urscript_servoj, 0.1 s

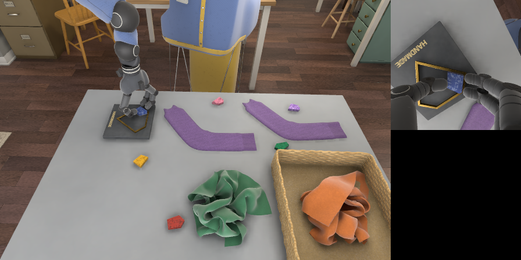R joints 111 19 -113 115 -67 12 19, 648 12 29, 0 1 -100, -97 26 0, 31, tips 0 -28 159, 15 26 161, -15 26 160. Torso joints 553. Camera 1242 547 726, -62 -30 -73, -44 90 0
servoj([1.9452, 0.3325, -1.9794, 2.0030, -1.1652, 0.2012, 0.3342])
rq_move(202)
set_thumb([0.000, -0.028, 0.159])
set_index([0.015, 0.026, 0.161])
set_middle([-0.015, 0.026, 0.160])
set_torso([0.553])

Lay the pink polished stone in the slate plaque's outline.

servoj([1.9514, 0.3347, -1.9752, 2.0047, -1.1683, 0.2088, 0.3303])
set_index([0.015, 0.026, 0.160])
